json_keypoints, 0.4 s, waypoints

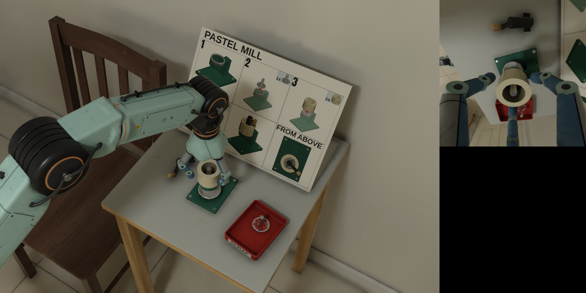R 607 -7 107, 0 -1 -100, 88 -48 1, 69, tips 0 -42 147, 37 21 146, -37 21 147. Base. Camera 136 -567 1128, 42 46 -79, 74 -67 0
{"arm": {"points": [606.7, -5.5, 227.5, 567.9, 14.1, 107.1, 646.1, -28.2, 107.9], "thumb": [0.0, -42.2, 147.0], "index": [37.1, 21.1, 146.5], "middle": [-36.8, 21.3, 146.8]}, "base": [0.0, 0.0, 0.000]}

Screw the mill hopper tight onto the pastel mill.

{"arm": {"points": [606.3, -4.3, 227.0, 566.0, -24.0, 107.2, 648.3, 10.1, 107.0], "thumb": [0.0, -42.1, 147.1], "index": [37.1, 21.2, 146.5], "middle": [-36.7, 21.2, 146.9]}}
